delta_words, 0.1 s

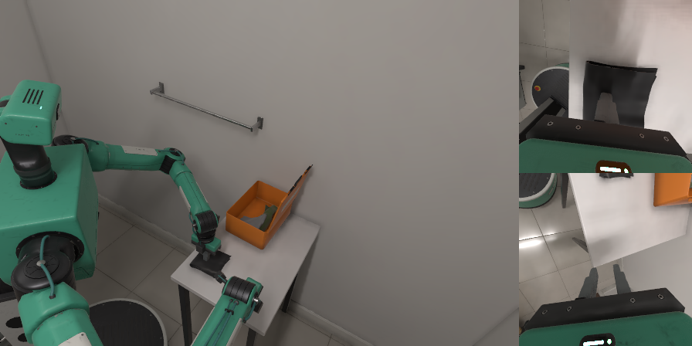R 67 903 499, 21 90 38, 43 -43 80, 30. L -110 1047 769, 0 100 0, 87 -1 -49, 0. Base. Camera 1063, 6 61 79, 99 -10 0

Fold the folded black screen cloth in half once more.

R right 0 tipaway 0 open 1 L left 13 down 1 away 7 tipaway 0 open 2 B500500500
